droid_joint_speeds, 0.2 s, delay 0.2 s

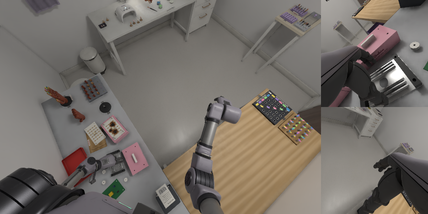R joints 20 -12 81 -12 -64 2, 597 -185 315, 0 0 -100, 100 0 0, 96, tips 15 -12 123, 26 105 124, 5 106 125, -16 106 122, -40 102 103. L joints -43 22 83 87 -31 -102, 47 312 49, 0 0 -100, -69 72 0, 88, tips 15 5 124, 25 -98 126, 5 -98 125, -11 -40 66, -27 -37 59. Torso joints 745. Base. Camera 212 21 1052, 34 14 -93, 38 -93 0

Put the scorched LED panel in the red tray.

[0.00, 0.00, 0.00, 0.00, 0.00, 0.00, 0.00, 0.000, 0.000, 0.000, 0.000, 0.000, 0.000, 0.000, 0.000, 0.000, 0.000, 0.000, 0.000, 0.000, 0.000, 0.000, -0.21, 0.35, 0.66, -0.59, 0.22, 1.24, 0.41, 0.000, -0.034, 0.000, -0.003, 0.032, 0.000, 0.000, 0.037, 0.000, 0.000, 0.000, 0.000, 0.000, 0.000, 0.000, -0.001, 0.000, 0.000, 0.00]
